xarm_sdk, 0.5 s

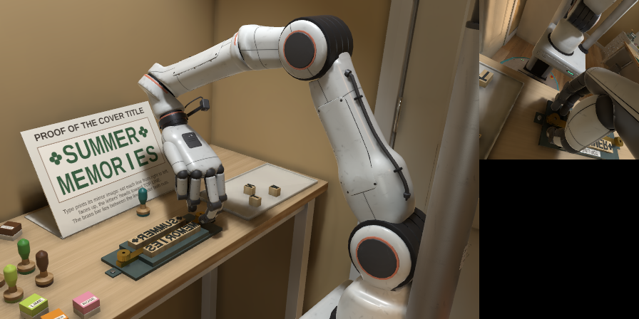R 504 15 42, 1 1 -100, -99 15 -1, 35, tips 20 39 176, 33 95 178, 9 96 178, -14 57 90, -31 56 82. Base. Camera -209 731 571, 60 -71 -37, -75 -66 5
arm.set_servo_cartesian([504.1, 15.1, 41.5, -179.6, 0.7, -98.9])
arm.set_gripper_position(220)
arm.move_thumb(20.2, 38.7, 176.4)
arm.move_index(33.4, 94.9, 177.9)
arm.move_middle(8.7, 95.7, 178.1)
arm.move_ring(-13.9, 57.0, 90.2)
arm.move_little(-30.6, 56.2, 81.8)
base.move(0.0, 0.0, 0.0)

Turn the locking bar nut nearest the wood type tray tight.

arm.set_servo_cartesian([502.7, 17.1, 35.8, -179.2, 0.6, -54.7])
arm.set_gripper_position(172)
arm.move_thumb(21.7, 43.4, 175.9)
arm.move_index(33.4, 92.6, 177.4)
arm.move_middle(8.6, 92.9, 177.3)
arm.move_ring(-13.9, 57.0, 92.8)
arm.move_little(-29.5, 55.3, 84.2)
base.move(-0.1, 0.1, 0.0)
